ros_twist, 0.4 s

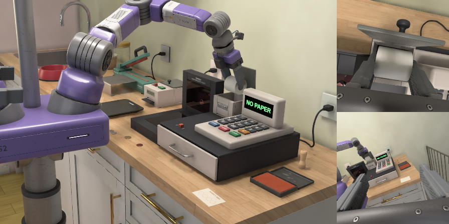R 430 -106 379, -1 100 -7, 98 -1 -18, 94. L 76 678 216, -5 42 -91, 99 11 0, 58. Camera 1289 -206 606, -84 43 -33, 45 89 2

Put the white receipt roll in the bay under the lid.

right_twist: {linear: {x: 0.000, y: 0.000, z: 0.000}, angular: {x: 0.00, y: 0.00, z: 0.00}}
right_gripper: {position: 0.094}
left_twist: {linear: {x: -0.001, y: 0.002, z: -0.134}, angular: {x: 0.00, y: 0.00, z: 0.00}}
left_gripper: {position: 0.054}
